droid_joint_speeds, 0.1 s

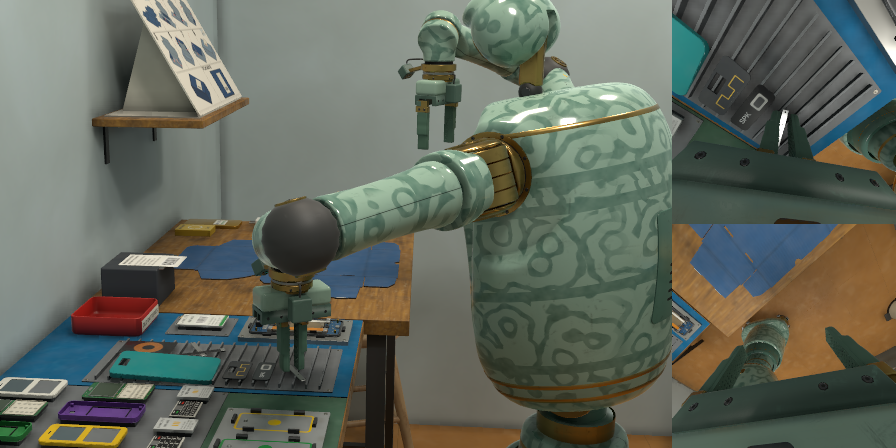R joints 132 61 -88 120 -113 135 -167, 394 -267 292, 0 0 -100, 0 -100 0, 110. L joints 84 77 -91 135 102 -95 53, 356 311 19, 0 0 -100, -58 -82 0, 13. Torso joints 242. Base. Camera -394 1418 548, 51 -83 -23, -85 -52 1

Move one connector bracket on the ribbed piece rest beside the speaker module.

[0.00, 0.00, 0.00, 0.00, 0.00, 0.00, 0.00, 0.00, 0.07, 0.01, 0.04, 0.02, 0.13, -0.09, 0.03, 0.80, 0.000, 0.000, 0.000, 0.00]
